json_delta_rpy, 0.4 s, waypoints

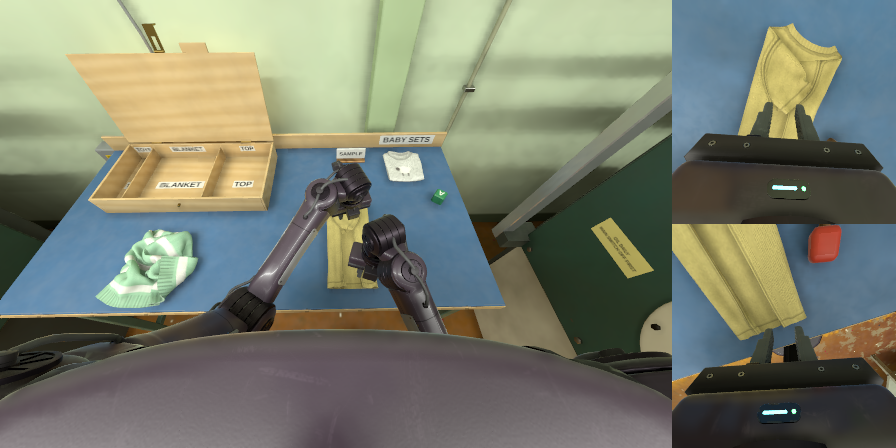R 335 -86 80, -2 3 -100, -27 -96 -2, 30. L 528 -35 91, 27 2 -96, 29 -96 6, 32. Base. Head 0 57. Camera 125 -1 665, 54 0 -84, 0 -100 0

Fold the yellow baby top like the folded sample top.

{"right": {"position": {"x": 1.8, "y": -20.1, "z": -9.3}, "rotation": {"roll": 1.2, "pitch": 2.6, "yaw": -24.0}, "grip": 0.30}, "left": {"position": {"x": -72.3, "y": 52.7, "z": -4.4}, "rotation": {"roll": -4.8, "pitch": 7.1, "yaw": 23.3}, "grip": 0.32}, "base": {"forward": 0.0, "left": -0.1, "turn_left": 0.0}}
